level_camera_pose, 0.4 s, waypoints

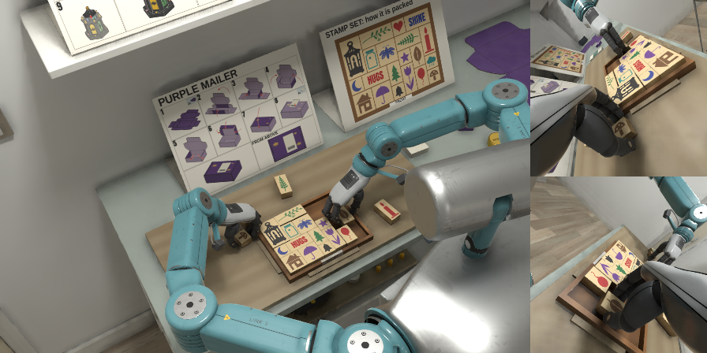R 141 1128 835, 0 100 -1, -88 0 -47, 27, tips 15 24 124, 21 65 126, 4 66 125. L -108 1137 785, 0 100 0, -78 0 -63, 41, tips 15 -18 125, 21 -74 125, 4 -75 125. Base. Camera 1182, -4 76 65, 100 5 0
R535782459500600499412500453027t500500500i500500500m500500500 L473784446500600500422500437041t500500500i500500500m500500500 B500500500

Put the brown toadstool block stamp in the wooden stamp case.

R535783458500600499412500453012t501506499i500496499m500499500 L473784446500600500422499437035t500493500i500504501m500505500
